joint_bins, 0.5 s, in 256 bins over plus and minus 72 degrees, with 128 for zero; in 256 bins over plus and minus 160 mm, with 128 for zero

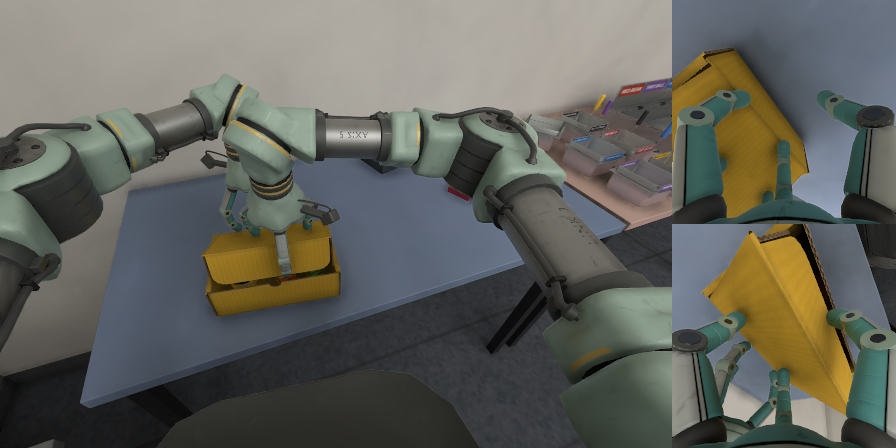R joints 92 13 -85 99 -138 115 107, 508 4 118, 21 0 -98, -49 87 -10, 98, tips 0 -55 147, 52 29 146, -49 28 147. L joints 96 8 -99 55 -114 104 14, 622 51 89, 0 0 -100, 100 -1 0, 83, tips 0 50 147, 43 -25 147, -43 -25 147. Torso joints 263. Base. Camera 108 -16 524, 71 -14 -69, -19 -98 0

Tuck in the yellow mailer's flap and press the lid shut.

127 129 127 133 124 127 132 144 128 127 128 130 129 128 127 130 128 128 128 128 128 128 128 128 158 128 128 128 128 128 128 128 128 128 128 128 128 128
